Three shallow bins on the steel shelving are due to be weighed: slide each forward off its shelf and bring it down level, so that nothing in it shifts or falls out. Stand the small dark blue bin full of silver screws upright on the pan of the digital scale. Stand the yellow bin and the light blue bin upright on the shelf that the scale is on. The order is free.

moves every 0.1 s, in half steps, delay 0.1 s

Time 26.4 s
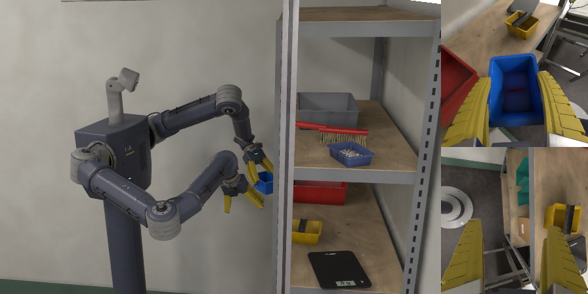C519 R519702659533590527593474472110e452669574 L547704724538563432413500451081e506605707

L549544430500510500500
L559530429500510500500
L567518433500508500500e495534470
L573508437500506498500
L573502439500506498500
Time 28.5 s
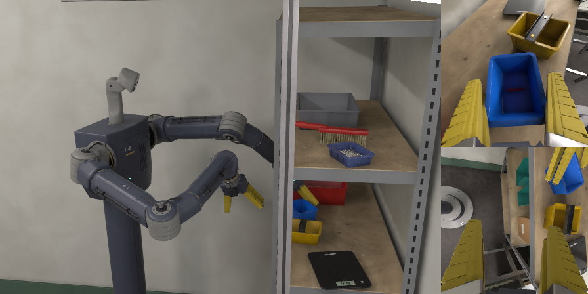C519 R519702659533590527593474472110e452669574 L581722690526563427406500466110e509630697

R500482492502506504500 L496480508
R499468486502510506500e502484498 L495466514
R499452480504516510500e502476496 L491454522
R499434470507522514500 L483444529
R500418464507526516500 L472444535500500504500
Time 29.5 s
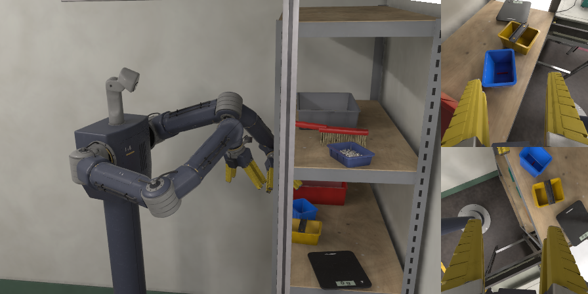C519 R520667645525593526577497437110e452648572 L562705706521564426406492467110e506611702

R513400469502530506500e500428510 L404500539497504512500e496482510
R513398471502530504500 L403500535499504512500
R515398473502530502500 L407500530499506512500
R519398475500528498500 L421500524499504512500
R521396479498528496500 L439500519498504510500
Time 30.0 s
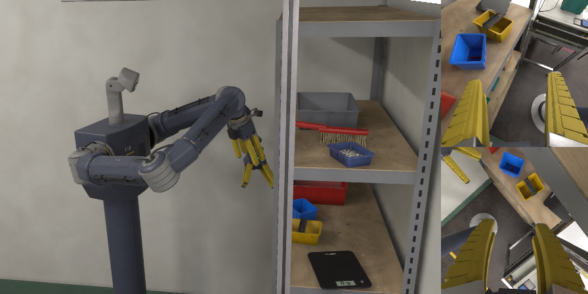C519 R524639637528594521556502417075e451628575 L536704716512564424406482470110e505606704

R523398479496530494500 L459500512
R527400477496530492500 L474502507500502504500
R535402474495530488500e500432540 L488502503
R543408470495532486500
R550420466495532484500
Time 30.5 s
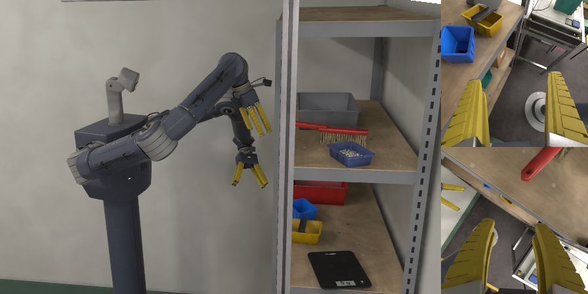C519 R532611630538592509531497405075e450606584 L528704718509564424407478471110e505605705

R558432461495532480500
R566450455497532478500 L500500500
R572464453497530476500
R576478450497528474500
R580490448497526474500
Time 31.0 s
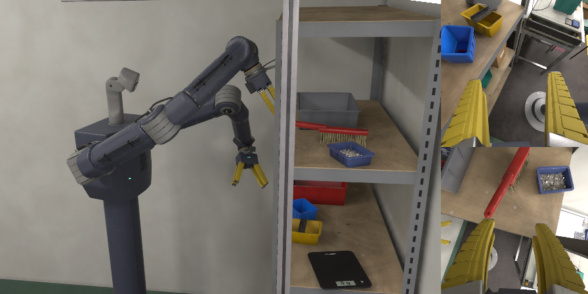C519 R549595619555584494501492400075e452597595 L528704718509564424407478471110e505605705

R584504446497526472500
R587512444497526470500e525530511
R589520442497524470500e523528511
R589526444497524470500e523528513
R589530444497524470500e529534519
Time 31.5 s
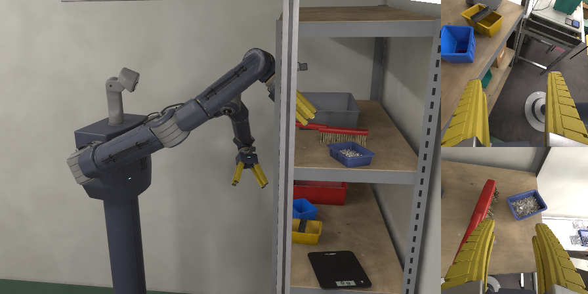C519 R572597604570568478475494403075e458602600 L528704718509564424407478471110e505605705

R586528446495522472500e531532529
R572524455497518476500e530526533
R558518465497514480500
R539512476497510486500
R525510487498506490500
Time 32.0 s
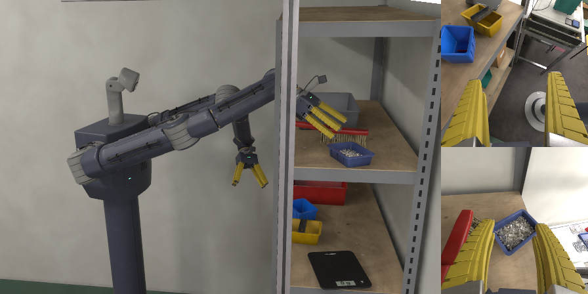C519 R591602592577552464458499409075e466608611 L528704718509564424407478471110e505605705

R514508493
hold
hold
hold
hold
R502506500500500500503
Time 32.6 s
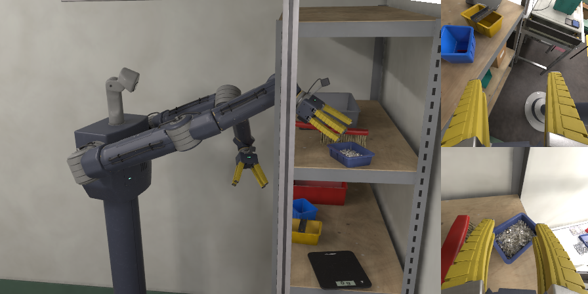C519 R593604591578549462456500410075e468610613 L528704718509564424407478471110e505605705

R504512500
R506522498500498502500
R506530498
R508534498
R508532498
